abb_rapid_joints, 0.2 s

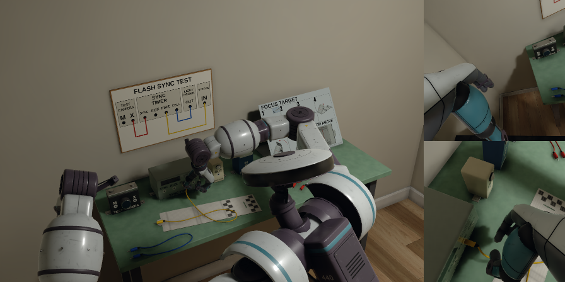R joints 133 45 -97 112 -99 92 8, 744 -154 59, 45 37 -82, -31 -79 -53, 8, tips 24 38 133, 26 78 135, 9 55 87. L joints 111 79 -35 120 85 -97 37, 592 424 326, 0 0 -100, -100 0 0, 119, tips 22 14 152, 30 -130 154, 6 -130 154. Torso joints 293. Base. Camera -387 816 1162, 62 -61 -50, -72 -69 -6
T_ROB_R: MoveAbsJ [132.9,45.0,-97.1,112.4,-99.0,92.3,7.9], vmax, fine, tool0;
T_ROB_R: g_MoveTo 8.1;
T_ROB_R: Set_thumb [23.7,38.0,133.0];
T_ROB_R: Set_index [26.1,78.4,135.2];
T_ROB_R: Set_middle [8.7,54.6,87.0];
T_ROB_L: MoveAbsJ [110.8,79.3,-35.1,120.4,84.6,-97.4,36.6], vmax, fine, tool0;
T_ROB_L: g_MoveTo 119.0;
T_ROB_L: Set_thumb [21.5,13.7,151.9];
T_ROB_L: Set_index [29.9,-129.7,153.6];
T_ROB_L: Set_middle [5.8,-130.2,154.5];
Set_torso [293.3];
Set_base [0.0,0.0,0.0];

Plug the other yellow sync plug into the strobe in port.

T_ROB_R: MoveAbsJ [133.2,45.2,-96.6,115.9,-98.1,93.5,10.9], vmax, fine, tool0;
T_ROB_R: Set_thumb [23.9,37.3,132.9];
T_ROB_R: Set_index [26.0,78.6,135.1];
T_ROB_R: Set_middle [8.7,54.6,91.7];
T_ROB_L: MoveAbsJ [110.4,78.8,-34.3,120.3,84.4,-97.9,36.5], vmax, fine, tool0;
Set_torso [291.3];
Set_base [0.1,0.0,0.0];
